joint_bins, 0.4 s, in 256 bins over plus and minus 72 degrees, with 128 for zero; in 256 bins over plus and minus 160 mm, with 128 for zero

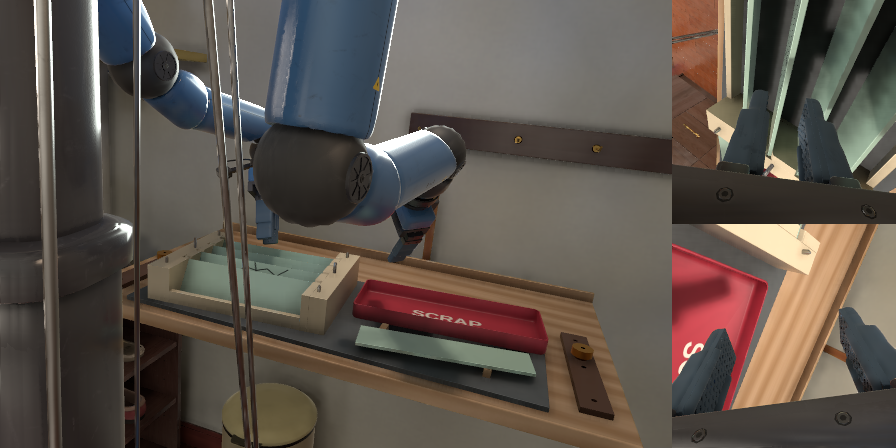R joints 20 -17 113 31 -65 31, 453 -238 157, 63 27 -73, 59 44 68, 81. L joints -19 34 45 22 -104 -71, 473 -11 115, -51 -21 -84, 86 -7 -51, 26. Torso joints 817. Base. Camera -401 -285 390, 95 16 -26, 19 -98 9

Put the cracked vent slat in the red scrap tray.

87 116 133 97 171 194 219 128 128 127 128 128 128 70 128 128 128 128
